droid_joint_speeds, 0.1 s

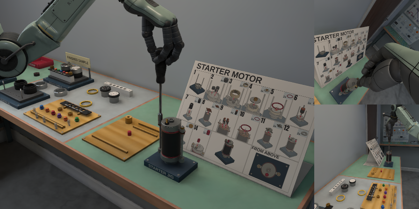R joints -18 29 107 -19 -102 23, 673 146 330, 0 1 -100, 97 -24 -1, 16, tips 19 47 149, 28 76 151, 5 89 151, -16 64 143. Torso joints 829. Base. Camera 764 -689 580, -10 90 -42, 99 11 -1

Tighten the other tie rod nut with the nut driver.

[-0.25, 0.29, -0.55, -0.82, -0.40, 1.29, 0.99, 0.000, 0.000, 0.000, 0.000, 0.000, 0.000, 0.000, 0.000, 0.000, 0.000, 0.000, 0.000, 0.000, 0.000, 0.000, 0.00]
